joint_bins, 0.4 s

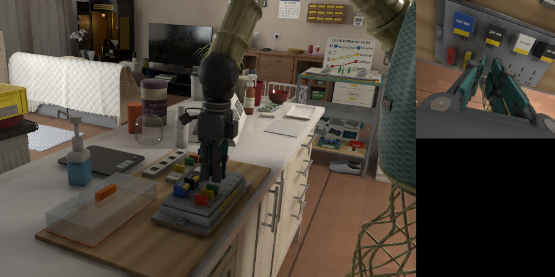R joints 132 -10 39 103 -37 -38 84, 622 170 110, 0 0 -100, -33 -95 0, 14. Torso joints 682. Base. Camera 566 990 472, 8 -94 -32, -99 -10 4

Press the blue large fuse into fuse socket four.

135 151 112 145 123 133 110 33 127 128 128 128
